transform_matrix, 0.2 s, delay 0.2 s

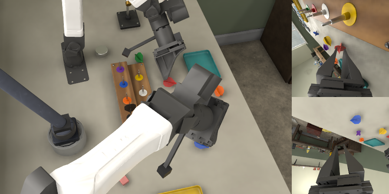R 333 -176 153, 63 16 -76, -54 80 -28, 18. L 330 132 24, 16 -77 -61, 34 63 -70, 18. Camera 100 -466 810, 15 56 -82, 96 -27 0
right matrix: -0.559 -0.536 0.633 0.333 -0.582 0.797 0.161 -0.176 -0.591 -0.278 -0.757 0.153; gripper: 0.018
left matrix: -0.928 0.339 0.157 0.330 0.098 0.626 -0.774 0.132 -0.360 -0.702 -0.614 0.024; gripper: 0.018

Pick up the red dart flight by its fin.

right matrix: -0.560 -0.535 0.632 0.333 -0.581 0.798 0.161 -0.177 -0.591 -0.277 -0.758 0.153
left matrix: -0.928 0.340 0.156 0.329 0.098 0.623 -0.776 0.132 -0.361 -0.704 -0.612 0.023; gripper: 0.000
